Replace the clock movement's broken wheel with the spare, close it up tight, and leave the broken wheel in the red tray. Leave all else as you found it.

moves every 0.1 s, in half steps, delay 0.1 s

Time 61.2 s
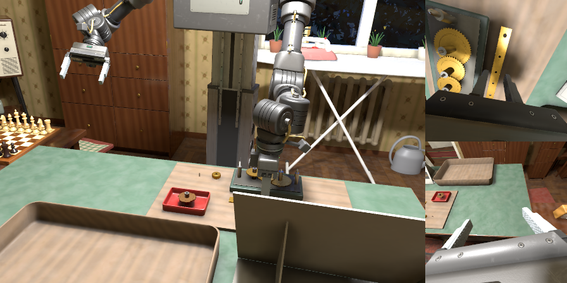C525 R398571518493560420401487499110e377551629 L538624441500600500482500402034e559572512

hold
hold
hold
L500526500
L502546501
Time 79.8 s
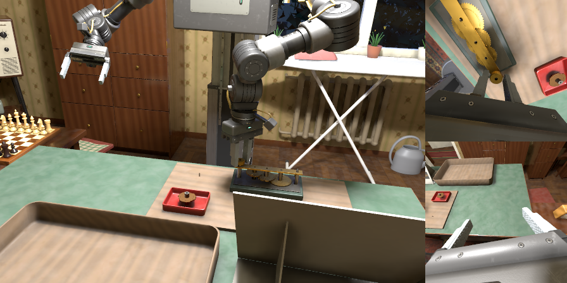C525 R398571518493560420401487499110e377551629 L522614466500600500426499432032e578522473

L501502498500386500500e499492497
L502504501501386498500e501494498
L500500500500388500500e495490496
L499502502500388500500e501494498
L500502500500388500500e504496499
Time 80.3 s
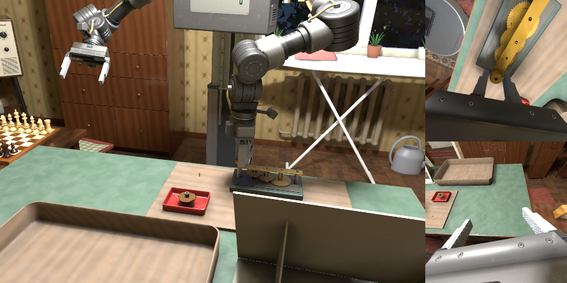C525 R398571518493560420401487499110e377551629 L523614466500600500517500402032e577521473

L500502500502386501500e501494498
L500502500502384501500
L500504500500394500486
L502504501500436500500
L501502498500490500500e501492498
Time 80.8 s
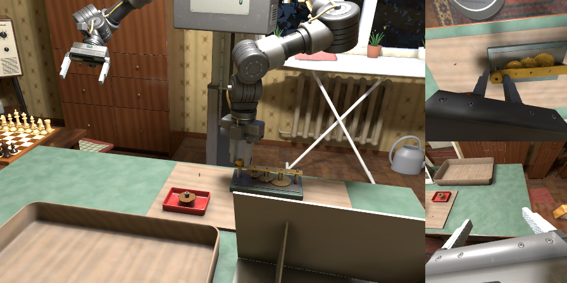C525 R398571518493560420401487499110e377551629 L522614467500600500592500460032e578523474

L500502500500544500500e498478493
L500502500500582500500
L500502500500604500500
L500502500500614500492
L500502500500616500500
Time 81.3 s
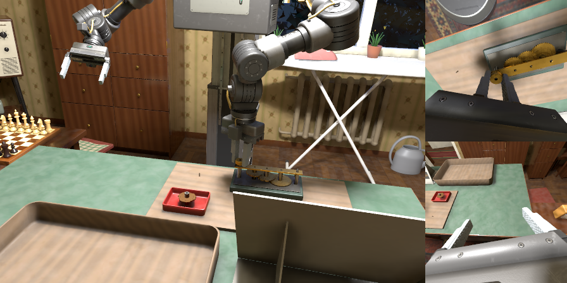C525 R398571518493560420401487499110e377551629 L523614466500600500570500429025e577521473

L500502500500616500500e490466491
L500502500500618500500
L500502500500618500500
L499502502500616500500
L499502502500616500500e487468494
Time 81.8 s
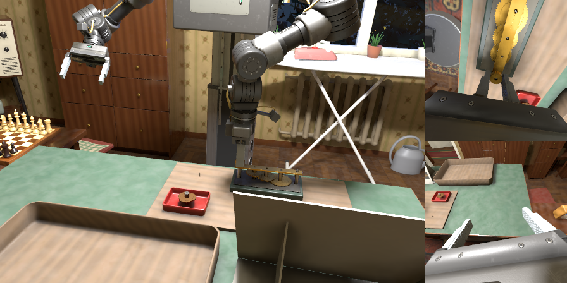C525 R398571518493560420401487499110e377551629 L523614466500600500475500403025e575515471

L499502502500618500500
L499502502500618500500
L499502502500618500500
L499502502499616502500
L499502502499618502500e492482498
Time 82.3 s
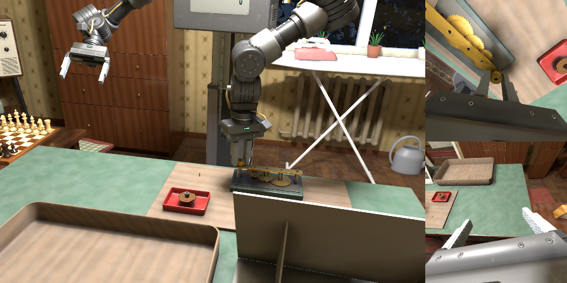C525 R398571518493560420401487499110e377551629 L523614466500600500404500471025e571509470

L499502502500618500500e503488499
L499502502500616500500
L499502502500616500500e504496499
L499502502500616500500
L501502503500616500500e506494500
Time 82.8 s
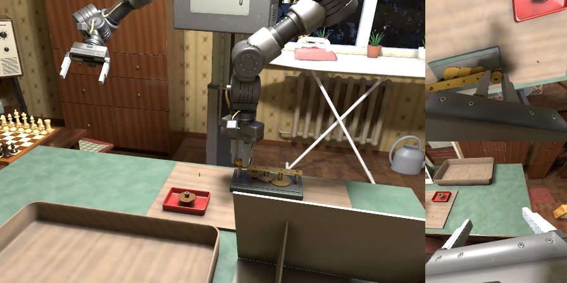C525 R398571518493560420401487499110e376550629 L522615466500600500427500568025e569506470

L502502501500616500500e504494499
L502502501500616500500e506502500
L502502501500618500500
L502502501500618500500e504494499
L502502501500616500500
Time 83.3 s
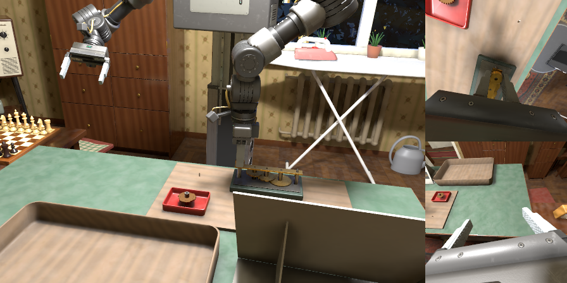C525 R398571518493560420401487499110e377551629 L522615466500600500520500598025e569506470

L500502500500616500500
L500502500500618500500
L500502500500608500500
L500502500500572500500
hold
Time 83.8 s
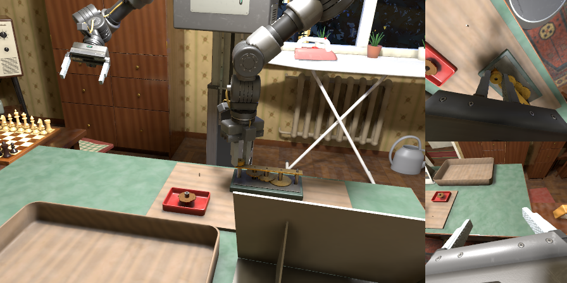C525 R398571518493560420401487499110e377551629 L522615466500600500594500535025e566503469

hold
L500502500500500500500
hold
L500502500500496500510
L500502500500492500507
L500502500500470500500
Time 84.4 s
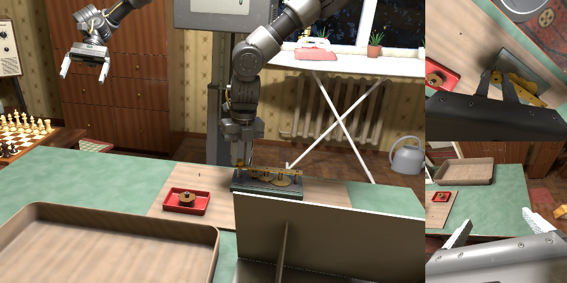C525 R398571518493560420401487499110e377551629 L522615466500600500597500524029e566502469

L501502498500434500500
L501502498500406500500
L502502501500392500500
L502502501500386500500
L500502500500382500500
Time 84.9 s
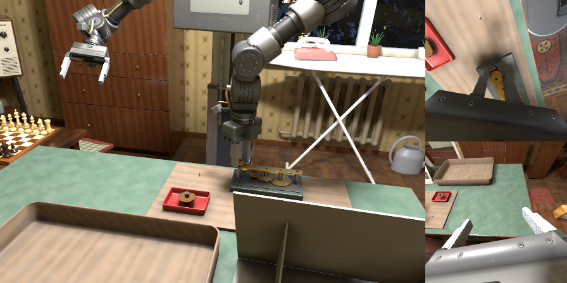C525 R398571518493560420401487499110e377551629 L522615466500600500567500574032e569506470

L500502500500382500500
L499504502500384500500
L500504500500384500500
L500502500500386500500e511516504
L500502500500384500500
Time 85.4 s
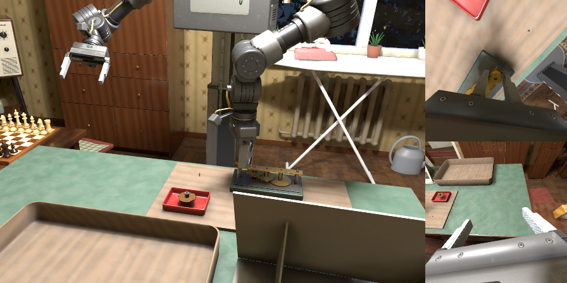C525 R398571518493560420401487499110e377551629 L523615466500600500471500596032e574513471

L500502500500384500500
L500504500500384500500
L500502500500384500500
L500502500500384500500
L500502500500384500500e505514504
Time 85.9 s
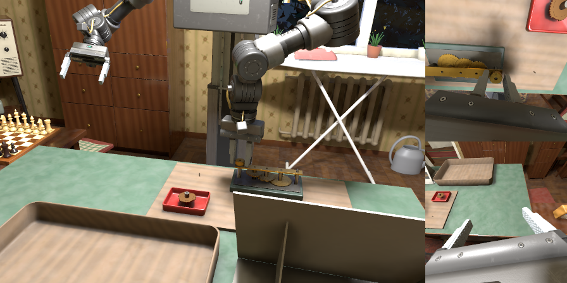C525 R398571518493560420401487499110e377551629 L523615466500600500403500525032e577519473

L500502500500386500500e502504501
L500502500500384500500e501494498
L500502500500384500500
L500502500500384500500e499492497
L500504500502384501500
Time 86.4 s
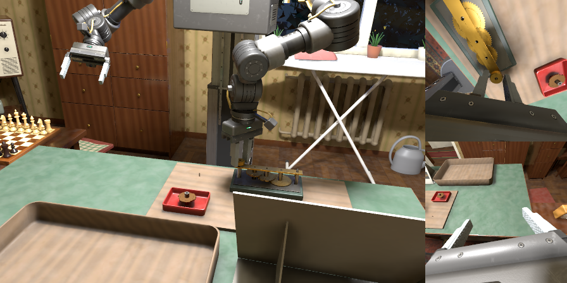C525 R398571518493560420401487499110e377551629 L522614466500600499428499431032e578522473

L498502499502384501500e499492497
L502504501502384501500
L501500498500384500500e499494497
L502504501501384498500e499492497
L498502499500384500500e497490497
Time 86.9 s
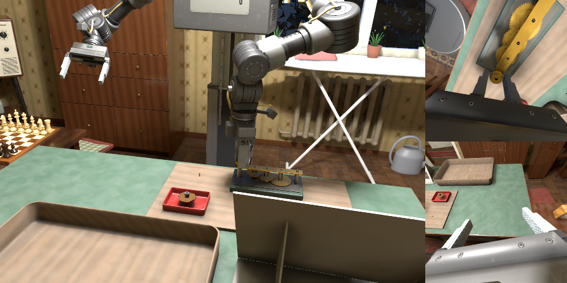C525 R398571518493560420401487499110e377551629 L523615466500600500522500403032e578522474

L499502502500384500500e501494498
L500502500500384500500
L502502501500412500486
L502502501502460501500
L500502500500518500500
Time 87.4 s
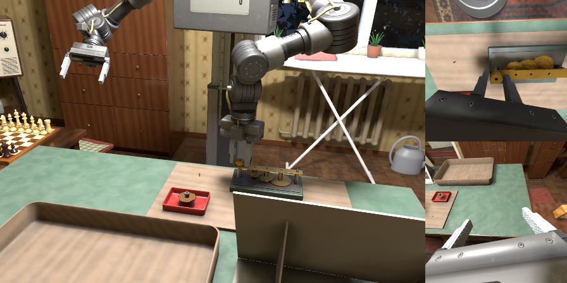C525 R398571518493560420401487499110e377551629 L522615466500600500593500462032e578523474

L498502499500564500500e494480494
L498502499500594500500
L498502499500610500492
L498502499500616500500e492470491
L498502499500616500500
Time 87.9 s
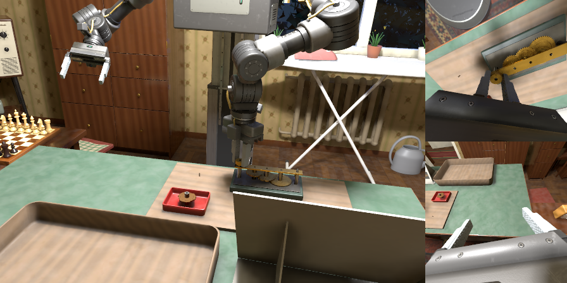C525 R398571518493560420401487499110e377551629 L523615466500600500560500420025e577520473

L498502499500616500500
L498502499500616500500e490468492
L497502501500618500500
L497502501500618500500
L497502501500618500500e485468493
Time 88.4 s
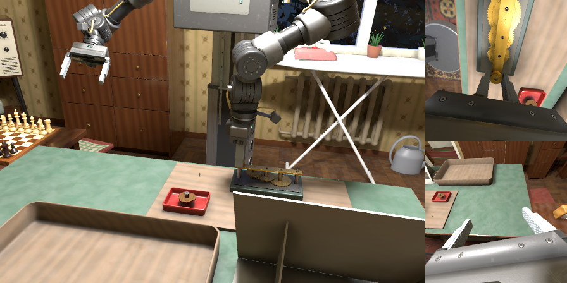C525 R398571518493560420401487499110e377551629 L523615466500600500463500407025e574514471

L497502501500618500500
L499502502500616500500
L499502502500616500500
L499502502500618500500e492484498
L499502502500618500500
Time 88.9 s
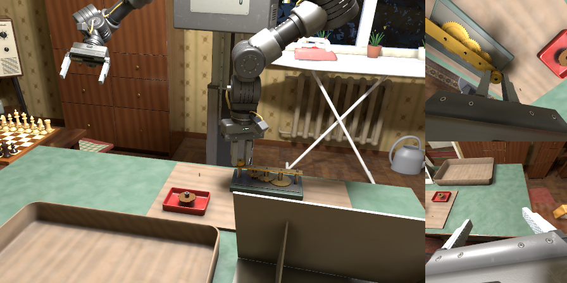C525 R398571518493560420401487499110e377551629 L523615466500600500401500484025e570508470

L499502502500616500500e503490499
L499502502500616500500e504496499
L499502502500618500500e506498500
L501502503500618500500
L501502503500616500500e503490499
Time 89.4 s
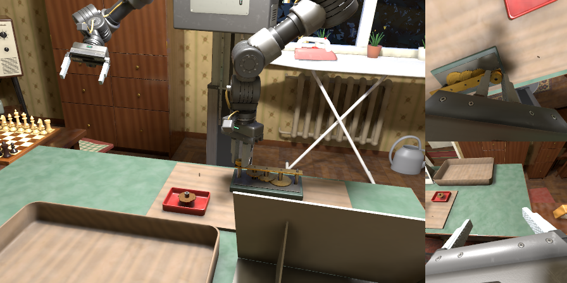C525 R398571518493560420401487499110e377551629 L522615466500600500435500576025e570507470

L501502503500616500500e506500500
L502502501500616500500
L502502501500618500500e504496499
L502502501500618500500
L502502501500616500500
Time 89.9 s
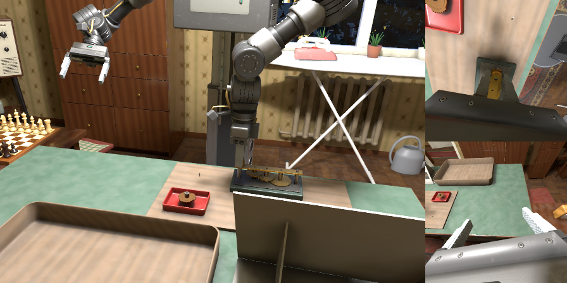C525 R398571518493560420401487499110e377551629 L522615466500600500533500595025e569506470

L500502500500616500500
L500502500498616499500
L500502500498592499500
L501502498500550500500
hold
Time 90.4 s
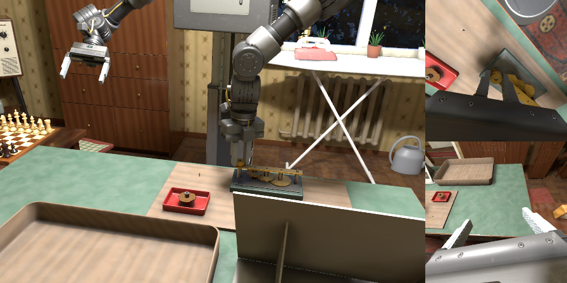C525 R398571518493560420401487499110e377551629 L522615467500600500596500527025e565502469

hold
hold
L500502500500494500510
L500502500500482500507
L500502500500450500500
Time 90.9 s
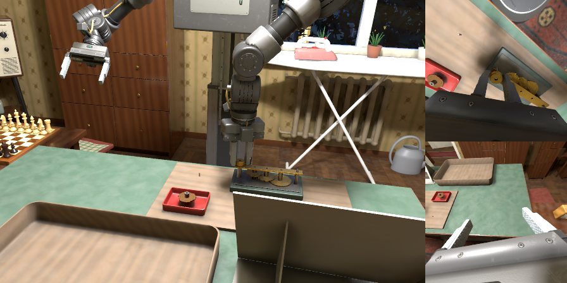C525 R398571518493560420401487499110e377551629 L522615466500600500597500523035e565502469

L500502500500418500500
L502502501500396500500
L502502501500388500500
L501504498500384500500
L500504500500384500500
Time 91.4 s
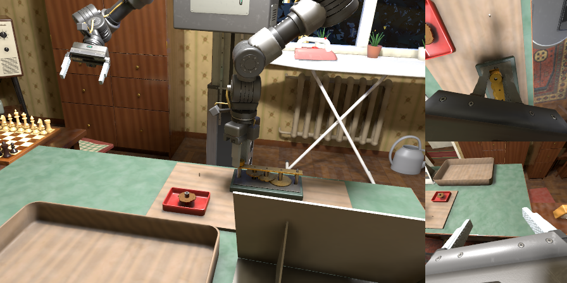C525 R398571518493560420401487499110e377551629 L522615467500600500552500585032e570506470

L500502500500384500500
L499502502500382500500
L500502500500384500500
L500502500500384500500
L500502500500384500500e511512504
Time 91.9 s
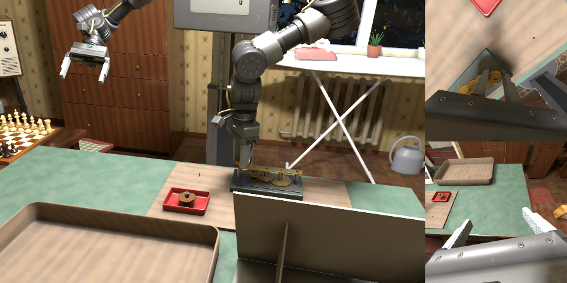C525 R398571518493560420401487499110e377551629 L522615467500600500454500589032e574514471

L500502500500384500500
L500504500500384500500
L500504500500382500500
L500502500502384501500
L500502500500384500500
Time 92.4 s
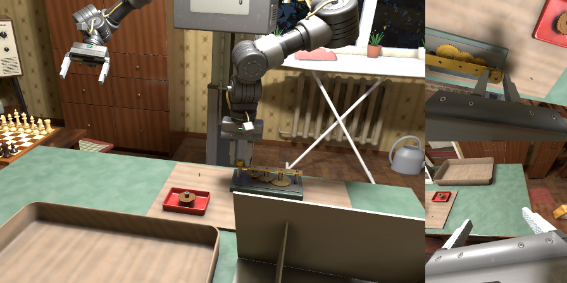C525 R398571518493560420401487499110e377551629 L522615466500600500400500506032e576519473

L500502500500384500500e502504501
L500504500500382500500e501496498
L498502499500384500500
L500502500500384500500e500498500
L500502500500384500500e499490497
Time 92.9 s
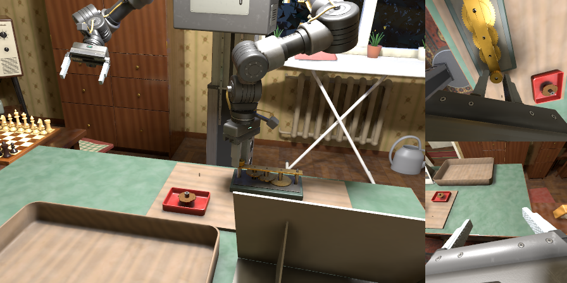C525 R398571518493560420401487499110e377551629 L522615467500600500443500418032e578523474

L500502500502382501500e499484496
L500502500502382501500
L501502498500384500500e501494498
L502504501500384500500
L500502500500384500500e501492498
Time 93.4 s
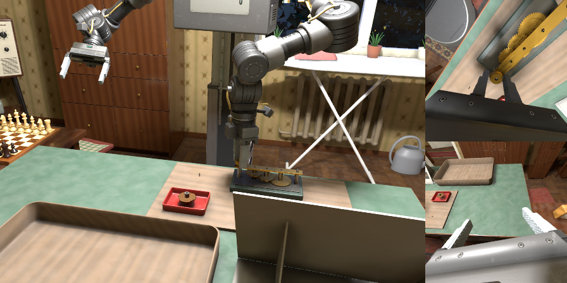C525 R398571518493560420401487499110e377551629 L522615466500600500541500409032e577522473

L501502503502384501500e501494498
L498500499500392500486
L500502500500434500500
L500502500500486500500
L500502500500542500500
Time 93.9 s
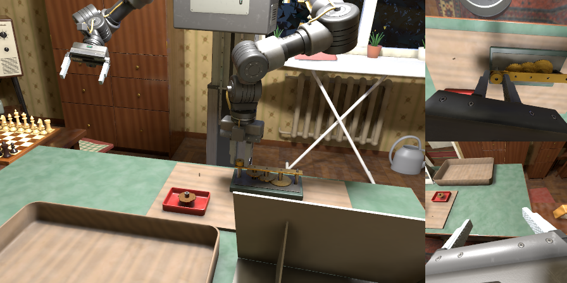C525 R398571518493560420401487499110e377551629 L523615466500600500594500466025e578523474

L500502500500582500500
L500502500500606500500e490472491
L500502500500614500492
L500502500500616500500
L500502500500618500500e488472492
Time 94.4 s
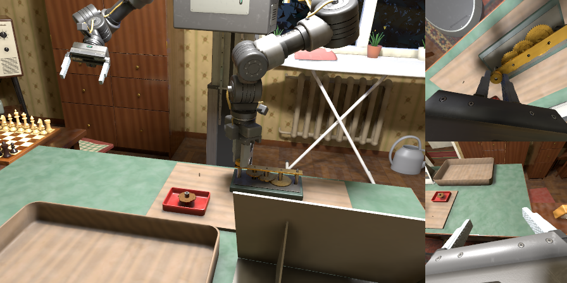C525 R398571518493560420401487499110e377551629 L523615466500600500543500410025e576519473

L499502502500618500500
L499502502500618500500
L499502502500616500500e488466492
L499502502500616500500
L499502502500616500500
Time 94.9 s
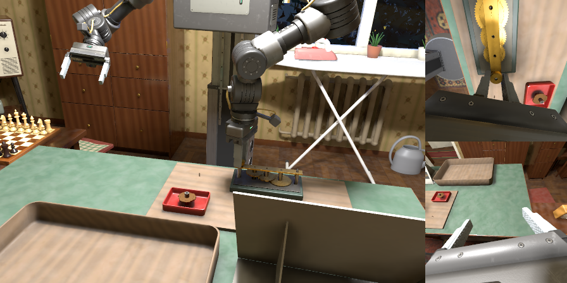C525 R398571518493560420401487499110e377551629 L523615466500600500444500417025e574513471

L499502502500616500500
L499502502500618500500e485464495
L499502502500618500500e490474497
L499502502500616500500
L499502502500616500500e506496500
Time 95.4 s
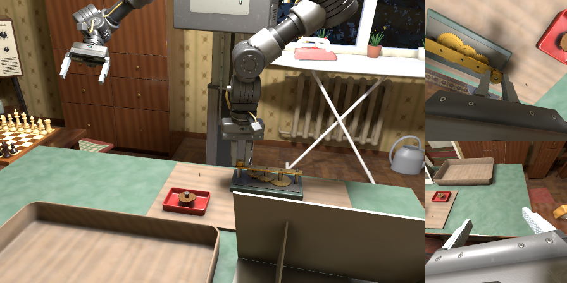C525 R398571518493560420401487499110e377551629 L523615466500600500400500505025e570507470

L499502502500616500500
L499502502500618500500e506498500
L499502502500616500500
L499502502500616500500e506498500
L499502502500616500500
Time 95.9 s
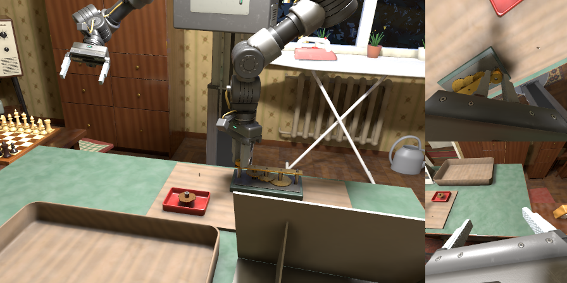C525 R398571518493560420401487499110e377551629 L522615466500600500452500588025e569507470

L500502500500616500500e506500500
L500502500500618500500e506500500
L500502500500616500500
L500502500500618500500e504492499
L500502500500618500500
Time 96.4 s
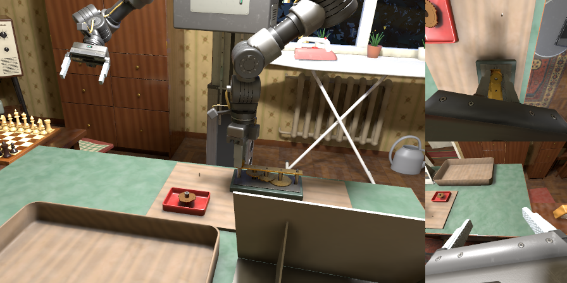C525 R398571518493560420401487499110e377551629 L522615466500600500551500586025e569507470

L500502500500616500500
L500502500500608500500
L500502500500570500500
L500502500500530500500
hold
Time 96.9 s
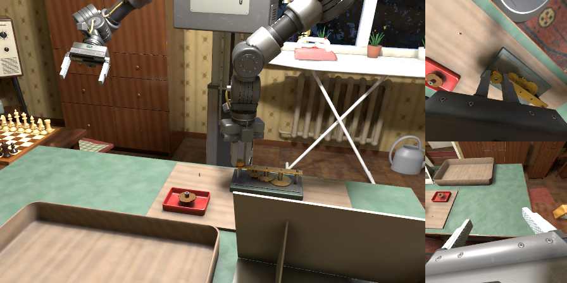C525 R398571518493560420401487499110e377551629 L523615466500600500598500521025e567504470

hold
L500502500500494500510
L500502500500482500507
L500502500500450500500
L500502500500418500500
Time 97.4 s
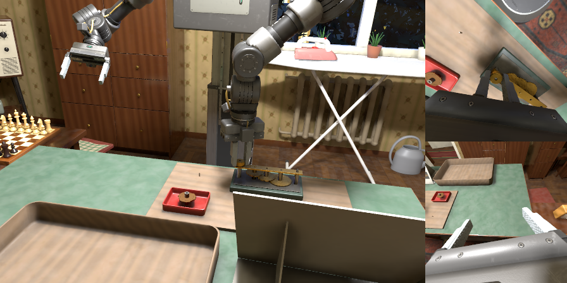C525 R398571518493560420401487499110e377551629 L522615466500600500596500529031e567504470

L500502500500396500500
L500502500500388500500
L500504500500384500500
L500504500500384500500
L500502500500384500500
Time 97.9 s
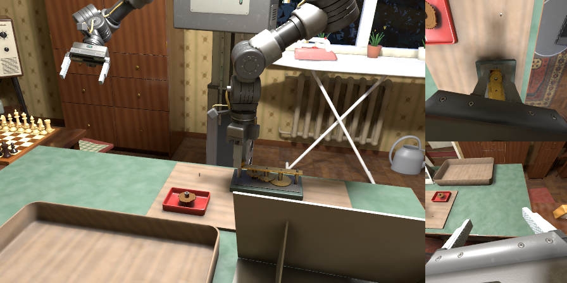C525 R398571518493560420401487499110e377551629 L522615466500600500534500594032e571510470

L500502500500384500500
L500502500500384500500
L500502500500384500500
L500502500500382500500
L500502500500382500500
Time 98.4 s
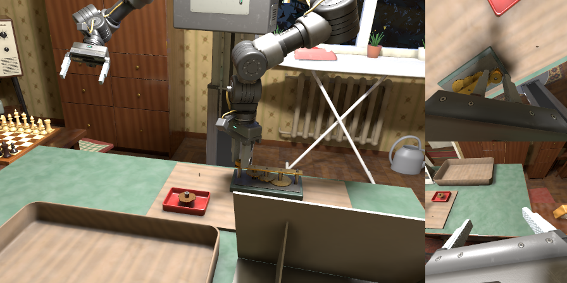C525 R398571518493560420401487499110e377551629 L522615466500600500437500578032e575517472

L500504500500384500500
L500504500500384500500e507514504
L500502500500382500500
L500502500500384500500e501494498
L500502500501384498500
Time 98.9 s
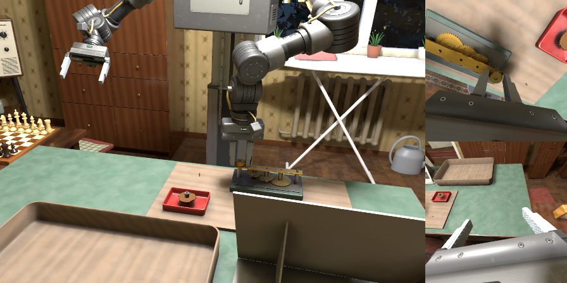C525 R398571518493560420401487499110e377551629 L522615466499600500401499485032e578523474

L500502500500384500500e497492497
L499504502500382500500
L501502498500384500500e499492497
L502502501502384501500e501494498
L500500500500382500500e499490497
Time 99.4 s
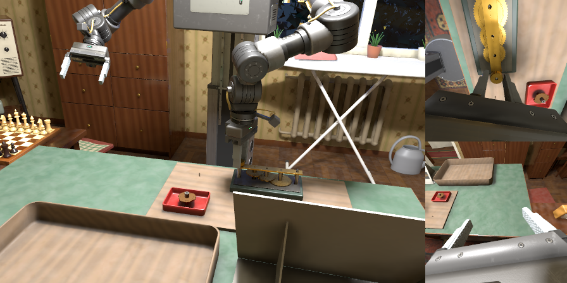C525 R398571518493560420401487499110e377551629 L523615466500600500461500408032e577523474

L500502500500382500500e501496498
L500502500500384500500e503496499
L500502500502382501500e501496498
L500502500502382501500
L500502500500384500500e501494498
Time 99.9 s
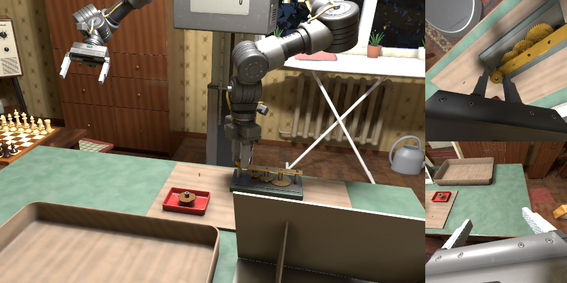C525 R398571518493560420401487499110e377551629 L522615466500600500559500419032e577522473

L502504501500392500469
L500502500500436500500
L500504500500486500500e501492498
L500502500500538500500
L500502500500572500500
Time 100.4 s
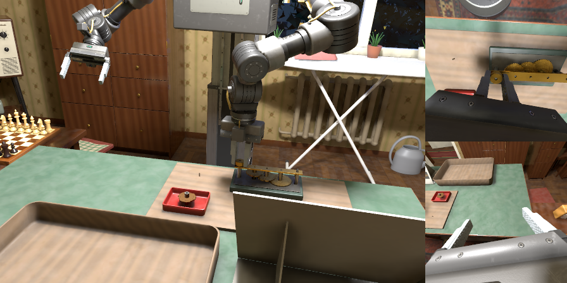C525 R398571518493560420401487499110e377551629 L523615466500600500592500462024e578523474

L500502500500592500500
L500502500500602500500
L500502500500604500500e492470491
L500502500500604500500
L500502500500604500500
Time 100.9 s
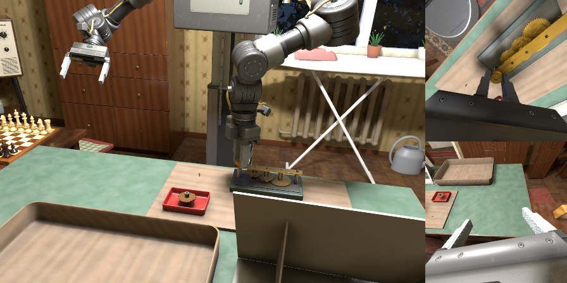C525 R398571518493560420401487499110e377551629 L523615466500600500534500406024e576518472

L500502500500606500500
L499502502500606500500e485472493
L499502502500604500500
L499502502500604500500
L499502502500606500500e485472495
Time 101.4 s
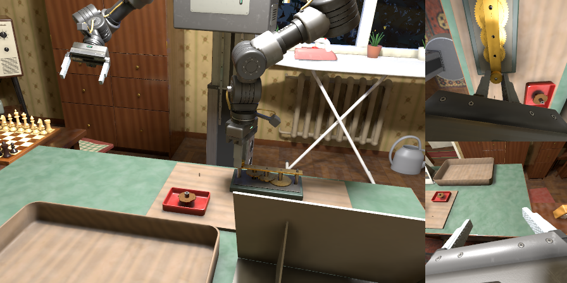C525 R398571518493560420401487499110e377551629 L523615466500600500445500416024e573513471

L499502502500606500500
L499502502500604500500
L499502502499604502500
L499502502499598502500e499486497
L499502502500564500500
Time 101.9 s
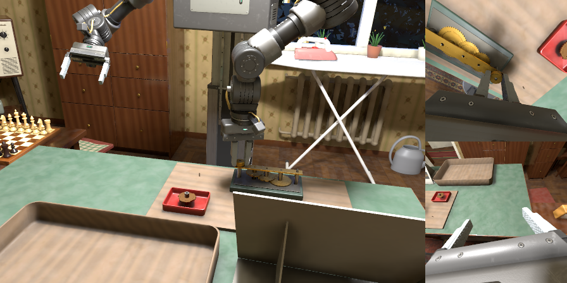C525 R398571518493560420401487499110e377551629 L523615466500600500400500493024e570507470

L499502502500526500500
hold
hold
L499502502500520500500
L499502502500538500500e506500500
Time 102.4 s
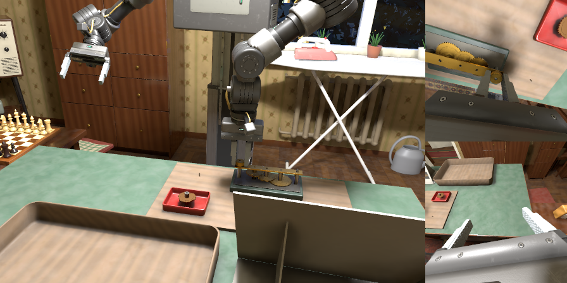C525 R398571518493560420401487499110e377551629 L523615466500600500401500514024e569507470

L499502502500548500500
L499502502500548500500
L499502502500548500500
L499502502500548500500e503490499
L499502502500550500500e506500500
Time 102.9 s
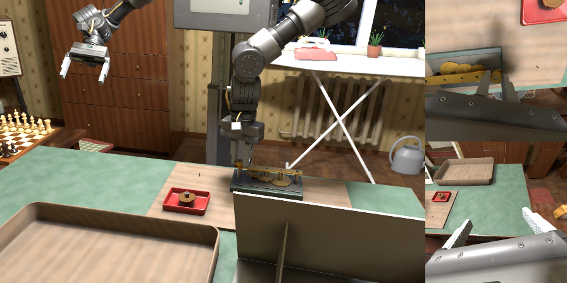C525 R398571518493560420401487499110e377551629 L523615466500600500415500553024e569506470

L500502500500550500500
L500502500500550500500
L500502500500550500500e504492499
L500502500500550500500e508504501
L500502500500548500500
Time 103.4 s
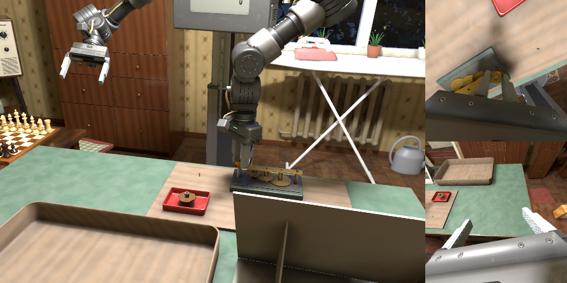C525 R398571518493560420401487499110e377551629 L522615466500600500445500584024e569507470

L500502500500490500500e503490499
hold
hold
hold
hold
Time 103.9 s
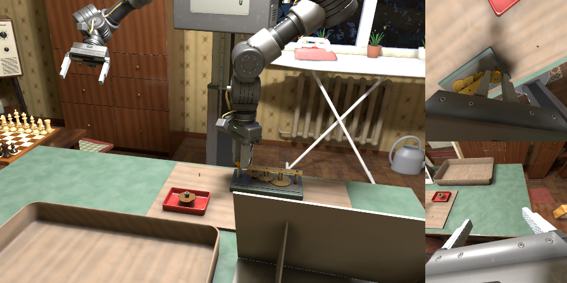C525 R398571518493560420401487499110e377551629 L523615466500600500446500584024e569507470

L500502500500498500520
hold
hold
hold
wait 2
L500498500500500500540
